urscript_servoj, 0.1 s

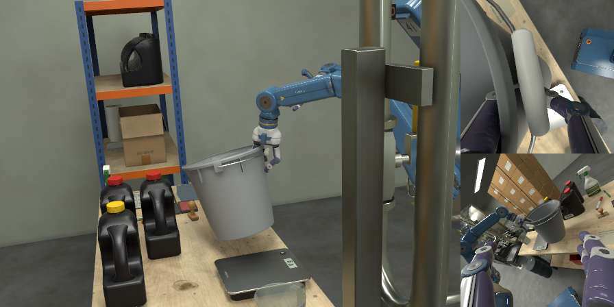R joints 140 18 48 62 -94 41, 657 -168 461, 12 96 -26, 70 -27 -66, 126, tips 0 -75 146, 12 74 147, -12 74 147. L joints 156 7 78 -1 -67 5, 613 257 292, 18 -8 -98, -97 -15 -17, 0, tips 0 8 144, 12 -11 147, -12 -7 146. Torso joints 725. Camera -121 1597 761, 52 -81 -26, -85 -53 -7
servoj([2.4446, 0.3058, 0.8440, 1.0781, -1.6422, 0.7177]) # right
rq_move(0) # right
set_thumb([0.000, -0.075, 0.146]) # right
set_index([0.012, 0.074, 0.147]) # right
set_middle([-0.012, 0.074, 0.147]) # right
servoj([2.7313, 0.1213, 1.3626, -0.0222, -1.1695, 0.0931]) # left
rq_move(255) # left
set_thumb([0.000, 0.008, 0.144]) # left
set_index([0.012, -0.011, 0.147]) # left
set_middle([-0.012, -0.007, 0.146]) # left
set_torso([0.725])

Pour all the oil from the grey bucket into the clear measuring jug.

servoj([2.4492, 0.3075, 0.8516, 1.0761, -1.6405, 0.7152]) # right
servoj([2.7523, 0.1782, 1.3121, -0.0793, -1.2891, -0.0770]) # left
set_thumb([0.000, -0.020, 0.126]) # left
set_index([0.012, 0.015, 0.133]) # left
set_middle([-0.012, 0.012, 0.135]) # left
